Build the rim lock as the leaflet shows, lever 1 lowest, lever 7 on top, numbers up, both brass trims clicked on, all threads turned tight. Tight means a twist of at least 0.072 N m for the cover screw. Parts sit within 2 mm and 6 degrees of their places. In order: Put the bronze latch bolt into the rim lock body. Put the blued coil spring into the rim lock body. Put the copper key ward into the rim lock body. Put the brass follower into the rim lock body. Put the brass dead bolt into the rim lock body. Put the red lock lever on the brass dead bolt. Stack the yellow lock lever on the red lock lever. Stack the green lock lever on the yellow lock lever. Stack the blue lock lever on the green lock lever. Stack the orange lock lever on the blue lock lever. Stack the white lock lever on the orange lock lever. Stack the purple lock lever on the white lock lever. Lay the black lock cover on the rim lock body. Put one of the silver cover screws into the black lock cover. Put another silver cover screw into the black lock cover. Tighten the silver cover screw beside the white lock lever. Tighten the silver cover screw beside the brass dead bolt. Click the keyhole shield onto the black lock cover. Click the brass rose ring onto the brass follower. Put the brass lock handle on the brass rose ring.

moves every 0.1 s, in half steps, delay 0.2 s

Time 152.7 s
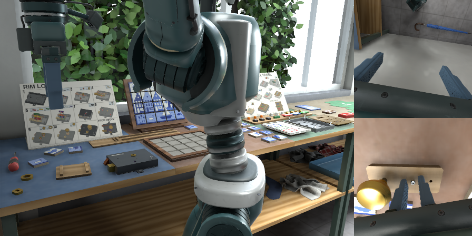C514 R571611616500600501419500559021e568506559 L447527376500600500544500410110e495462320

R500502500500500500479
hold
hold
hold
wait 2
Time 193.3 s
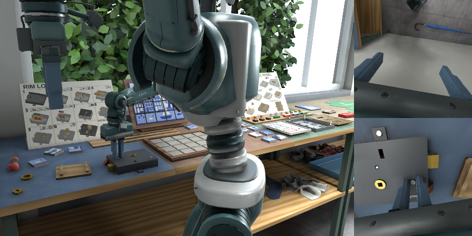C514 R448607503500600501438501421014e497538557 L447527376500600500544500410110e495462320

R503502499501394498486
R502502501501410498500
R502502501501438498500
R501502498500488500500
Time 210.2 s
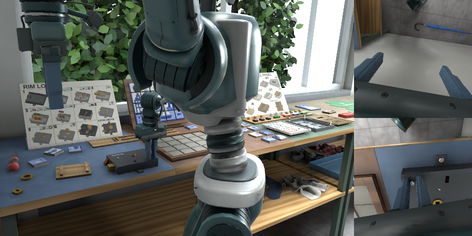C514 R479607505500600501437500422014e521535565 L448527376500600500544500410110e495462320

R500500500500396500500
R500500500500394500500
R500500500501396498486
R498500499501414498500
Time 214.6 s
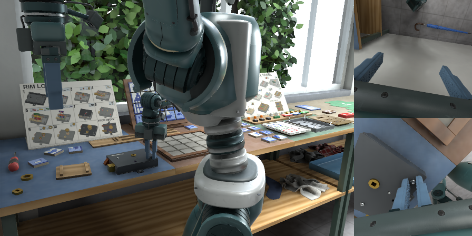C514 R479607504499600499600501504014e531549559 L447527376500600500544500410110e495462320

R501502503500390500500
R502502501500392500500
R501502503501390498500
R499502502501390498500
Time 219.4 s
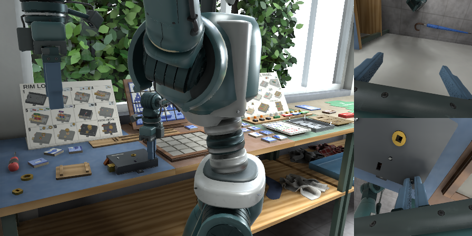C514 R479607505501600500552500585008e528544562 L447527376500600500544500410110e495462320

R496502500499614502500
R497502501501614503500
R497502501502612501500
R499502502500610500500
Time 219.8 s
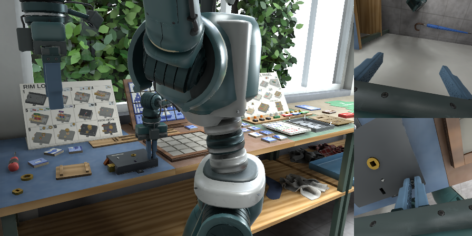C514 R479607505500600499598500519008e531548560 L447527376500600500544500410110e495462320

R499502502499592502500e511512492
R499502502502570501500
R501502503502540501500
hold
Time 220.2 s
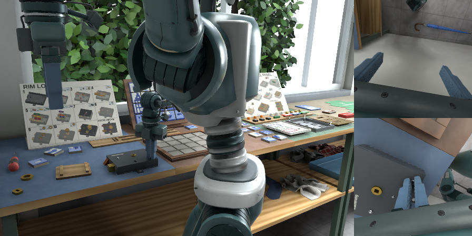C514 R479607505500600500589500454008e533551558 L447527376500600500544500410110e495462320

hold
R501502503500476500510
R501502503500448500506
R502502501501422498500
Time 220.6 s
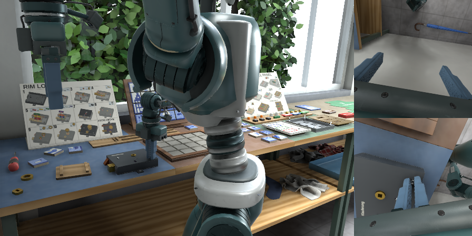C514 R479607505499600499590500456011e533551558 L447527376500600500544500410110e495462320

R499502502503402499500
R498502504502392501500
R499502502500390500500
R500502504500390500500
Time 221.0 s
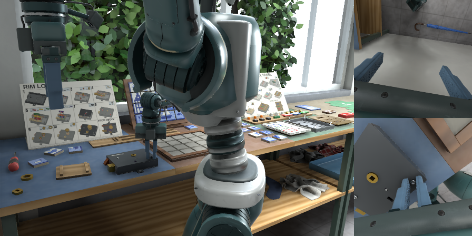C514 R479607504500600499597500522014e530548560 L447527376500600500544500410110e495462320

R498502504500392500500
R498502504501390498500
R500502500501390498500
R503502499500388500500
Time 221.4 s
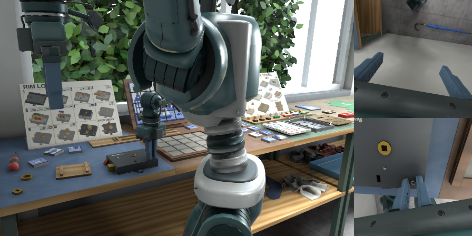C514 R479607505500600500550500587014e528544562 L447527376500600500544500410110e495462320

R504502497498390499500e488482507
R503502499501392498500
R502502501501390498500
R503502499501388498500
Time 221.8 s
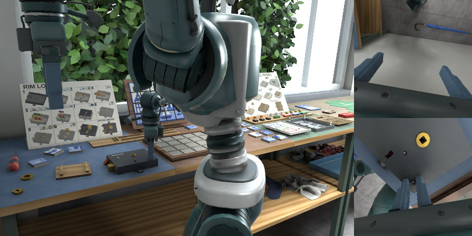C514 R479607505500600500470500595014e525541563 L447527376500600500544500410110e495462320

R503502499501390498500
R503502499501390498500
R502502501499390497500
R502502501501388498500
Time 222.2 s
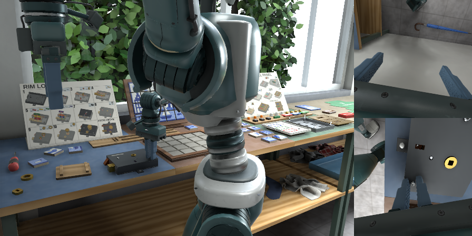C514 R479607505500600500409500542014e523539564 L447527376500600500544500410110e495462320

R501502503500390500500
R501502498499392497500
R501502503501392498500
R500502500500390500500e489484504
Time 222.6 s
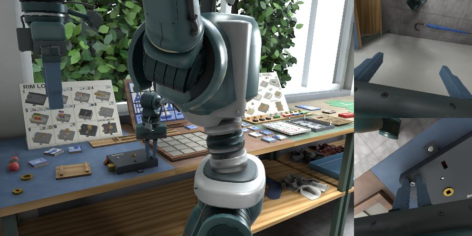C514 R479607505500600500408500461014e522537565 L447527376500600500544500410110e495462320

R503502499500390500500
R504502497501388498500
R504502497501388498500
R501502498501388498500
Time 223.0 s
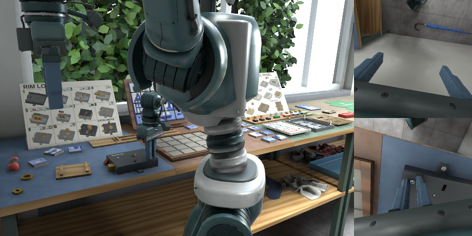C514 R479607505499600500466500406014e520534565 L447527376500600500544500410110e495462320

R502502501501394498486
R502502501501410498500
R501502503501438498500
R500502500500490500500
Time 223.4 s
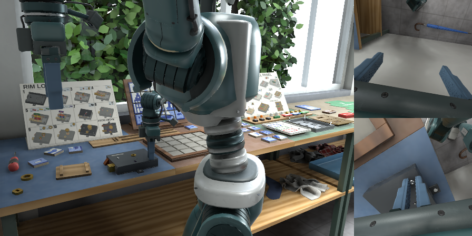C514 R479607505499600500546500411008e519532566 L447527376500600500544500410110e495462320

R500502500500540500500
R500502500500578500500
R500502500500600500500
R501502498500610500500
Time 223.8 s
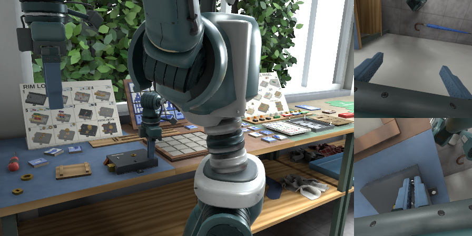C514 R479607505500600500523500403008e519533566 L447527376500600500544500410110e495462320

R501502498499614502500
R501502498499612502500e505506498
R501502498499610502500
R502502496499612502500
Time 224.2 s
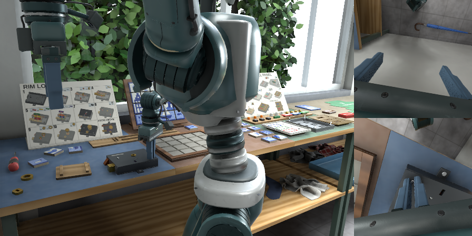C514 R479607505500600500445500417008e521534565 L447527376500600500544500410110e495462320

R502502496499614502500
R500502496499612502500
R500502496500612500500
R500502496499612502500
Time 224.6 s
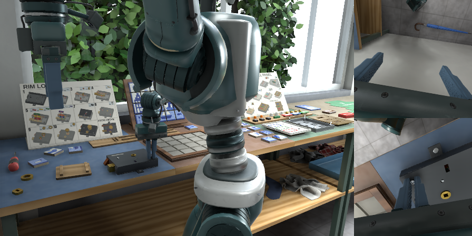C514 R479607505500600501400500494008e522537565 L447527376500600500544500410110e495462320

R500502496499614502500
R498502495499614502500
R497502496499612502500e505508498
R497502496498612504500
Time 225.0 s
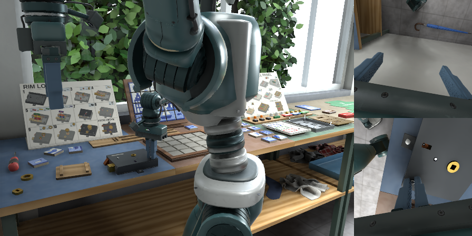C514 R479607505501600501422500562008e524540563 L448527376500600500544500410110e495462320

R497502496498612504500
R497502496499614502500
R496502498499612502500
R496502498499612502500
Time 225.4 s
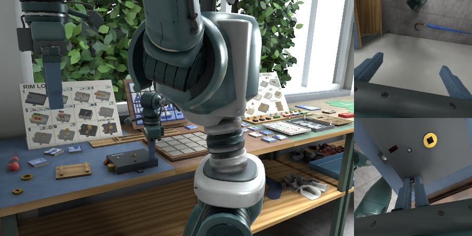C514 R479607505501600500493500600008e526541563 L448527376500600500544500410110e495462320

R496502498501612503500
R496502498501612503500
R496502500499612502500
R497502501499612502500e508512493
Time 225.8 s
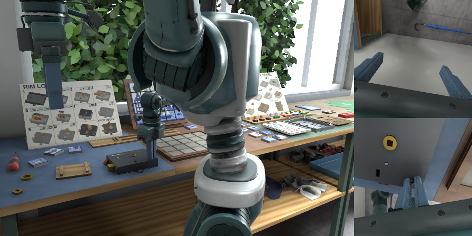C514 R479607505500600500569500572008e529545561 L448527376500600500544500410110e495462320

R497502501501612503500
R497502501502614501500
R499502502500610500500
R499502502499592502500
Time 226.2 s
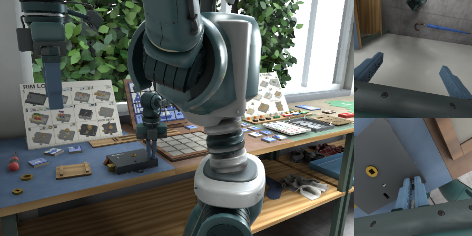C514 R479607505500600500600500499008e531548559 L447527376500600500544500410110e495462320

R499502502502568501500
R499502502502540501500
hold
hold
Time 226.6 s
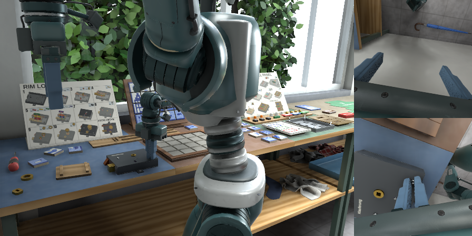C514 R479607505500600500587500450008e533551557 L447527376500600500544500410110e495462320

R500502500500476500510
R500502500500448500506
R500502500500420500500
R501502503502400501500
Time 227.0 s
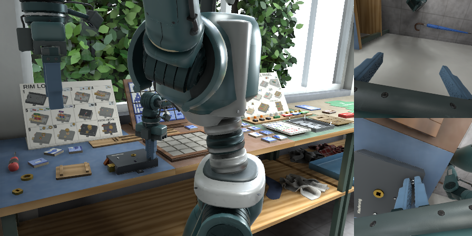C514 R479607505500600499594500466014e532550558 L447527376500600500544500410110e495462320

R500502504502392501500
R497502505501392498500
R498502504501392498500
R499502502500390500500
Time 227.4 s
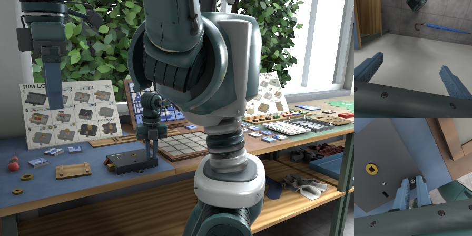C514 R479607505500600500586500551014e530547560 L447527376500600500544500410110e495462320

R503502499500388500500e486478511
R504502497501390498500
R504502497499390497500
R503502499499390497500
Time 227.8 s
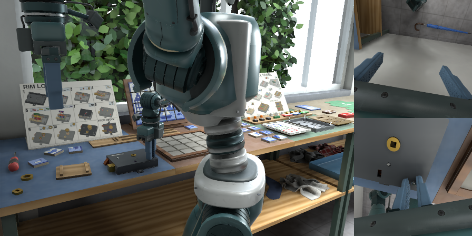C514 R479607505500600500530500595014e526543562 L447527376500600500544500410110e495462320

R504502502500392500500
R503502499500390500500
R503502499501390498500
R502502501501390498500
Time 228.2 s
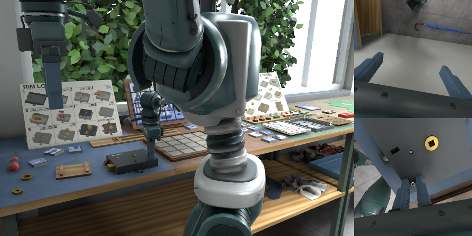C514 R479607505500600500450500587014e525540563 L447527376500600500544500410110e495462320

R502502501501390498500
R502502501501392498500
R502502501501390498500
R501502503501392498500
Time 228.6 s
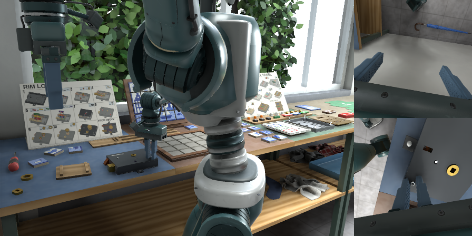C514 R479607505500600500402500522014e523538564 L447527376500600500544500410110e495462320

R501502503501392498500
R500502500501390498500e488486506
R502502496499390497500
R502502496499388497500
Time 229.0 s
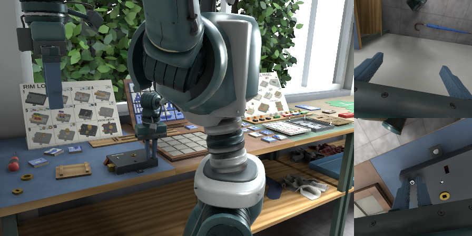C514 R479607505500600501424500435014e521536565 L447527376500600500544500410110e495462320

R501502498500390500500
R503502499500390500500
R503502499501388498500
R503502499501394498486
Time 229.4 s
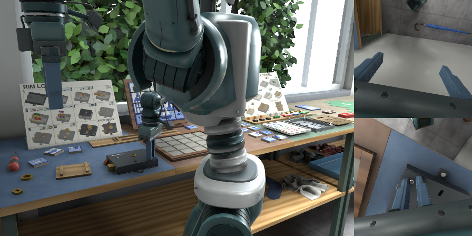C514 R479607505499600500486500401014e520533565 L447527376500600500544500410110e495462320

R500502500501410498500
R501502503501438498500
R500502500500488500500
R500502500500538500500
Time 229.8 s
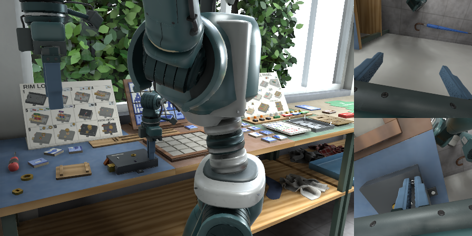C514 R479607505500600500550500414008e518532566 L447527376500600500544500410110e495462320

R500502500500578500500
R500502500500602500500
R501502498499612502500e504506497
R501502498499610502500
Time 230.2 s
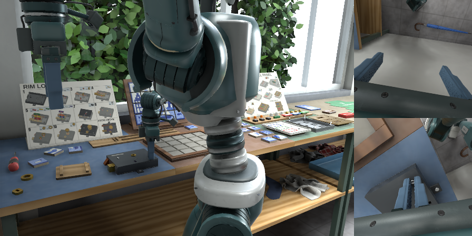C514 R479607505500600500503500400008e519533565 L447527376500600500544500410110e495462320

R501502498499612502500
R501502498499614502500
R502502496499614502500
R502502496499614502500
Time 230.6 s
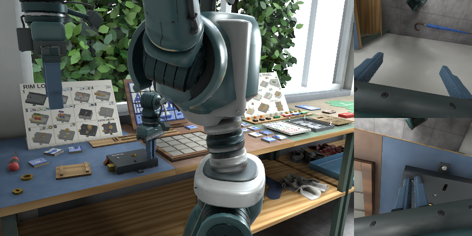C514 R479607505500600501422500438008e521535565 L447527376500600500544500410110e495462320

R500502496499612502500
R500502496497612501500
R500502496497612501500
R500502496499612502500
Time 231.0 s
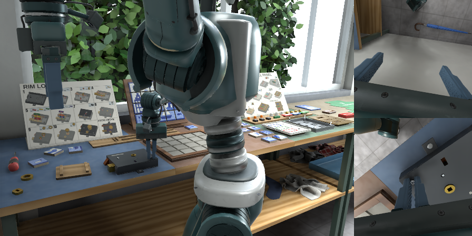C514 R479607505501600501401500516008e523537564 L448527376500600500544500410110e495462320

R498502495499612502500e504510497
R497502496499614502500
R497502496499614502500
R497502496499612502500
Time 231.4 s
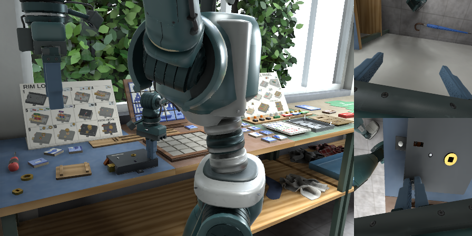C514 R479607505501600500436501577008e524539564 L448527376500600500544500410110e495462320

R497502496501612503500
R496502498501614503500
R496502498499612502500
R496502498499614502500
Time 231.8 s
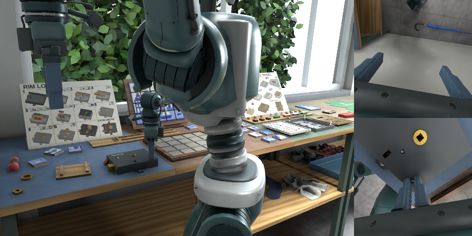C514 R479607505501600500523500597008e527542562 L448527376500600500544500410110e495462320

R496502498501614503500
R496502500501614503500e510514494
R497502501501612503500
R497502501499614502500
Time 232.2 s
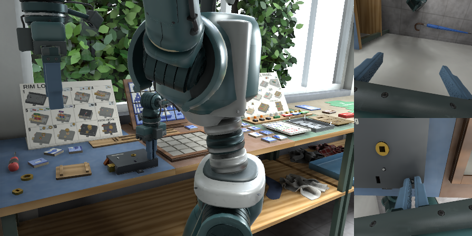C514 R479607505500600500582500557008e529545561 L448527376500600500544500410110e495462320

R497502501499614502500
R499502502502610501500
R499502502502592501500
R499502502502568501500e507510494
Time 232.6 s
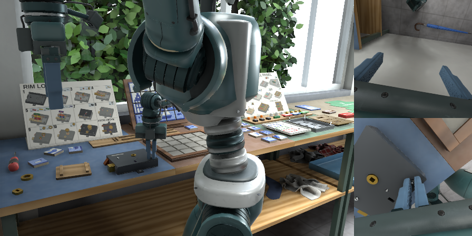C514 R479607505500600500598500479008e532550558 L447527376500600500544500410110e495462320

R499502502500540500500
R500502500500516500500
hold
hold
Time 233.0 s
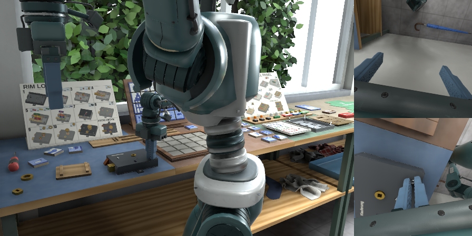C514 R479607505500600500586500449008e533551558 L447527376500600500544500410110e495462320

R502502501502476501510
R500502500500448500506
R500502500500422500500
R502502501500402500500
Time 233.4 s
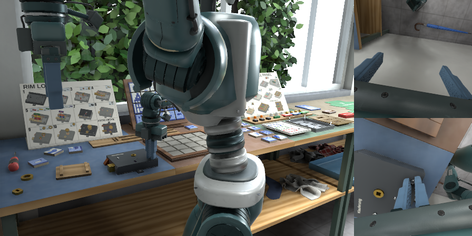C514 R479607504500600499597500474014e532550558 L447527376500600500544500410110e495462320

R500502504500392500500
R497502505502392501500
R496502505502390501500
R498502504501390498500
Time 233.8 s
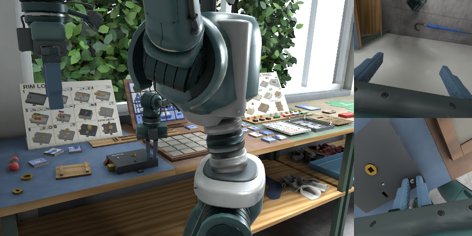C514 R479607504500600499590501543014e530546561 L448527376500600500544500410110e495462320

R498502504500390500500
R500502500500390500500
R503502499501390498500
R503502499501390498500
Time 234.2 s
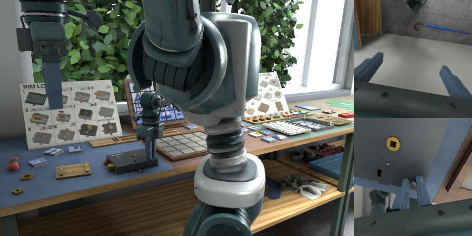C514 R478607505500600500520500598014e527543562 L447527376500600500544500410110e495462320

R503502499501390498500
R503502499501388498500e485482508
R503502499499388497500
R504502500499390497500
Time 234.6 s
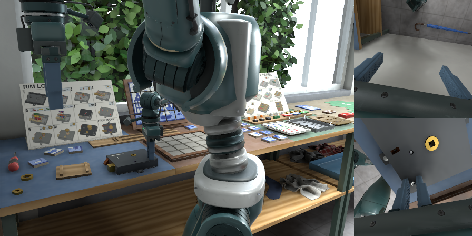C514 R478607505500600500450500587014e524540563 L447527376500600500544500410110e495462320

R502502501500392500500
R502502501500388500500
R502502501501388498500
R501502503501392498500
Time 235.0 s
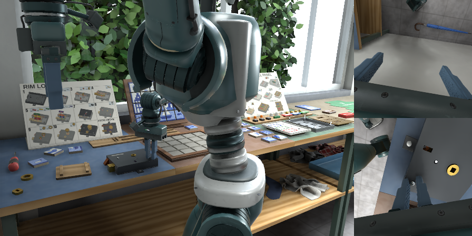C514 R479607505500600500401500511014e523537564 L447527376500600500544500410110e495462320

R499502502501390498500
R500502500501388498500
R502502496500388500500
R504502497500390500500
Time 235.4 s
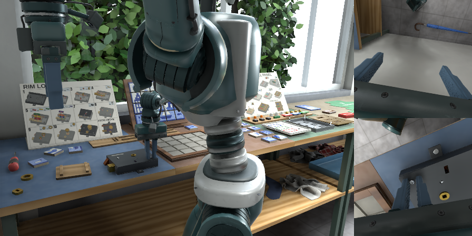C514 R478607505500600501425500434014e521535565 L447527376500600500544500410110e495462320

R504502497501390498500
R503502499501388498500
R503502499501390498500
R501502498501394498486
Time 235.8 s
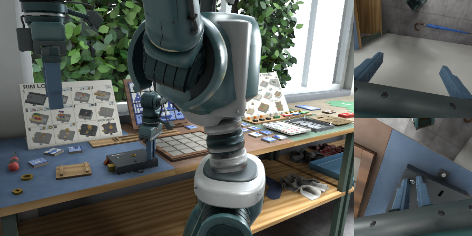C514 R479607505499600500487500401014e520533565 L447527376500600500544500410110e495462320

R500502500501410498500e488488503
R500502500501438498500
R500502500500488500500
R500502500500536500500
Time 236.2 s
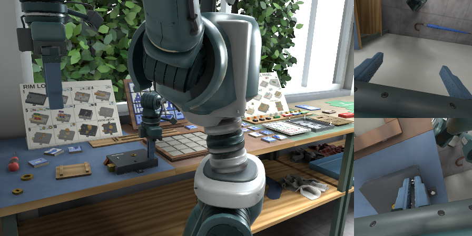C514 R479607505500600500550500414008e518531566 L447527376500600500544500410110e495462320

R500502500500572500500
R500502500500594500500
R501502498499602502500
R501502498499604502500
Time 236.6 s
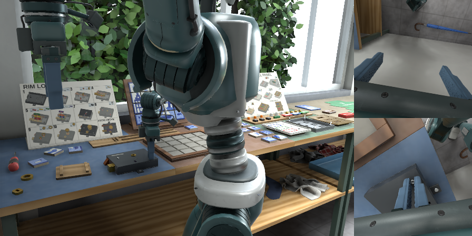C514 R479607505500600501508500400008e519533566 L447527376500600500544500410110e495462320

R501502498499606502500
R501502498499606502500
R501502498499606502500
R502502496499604502500
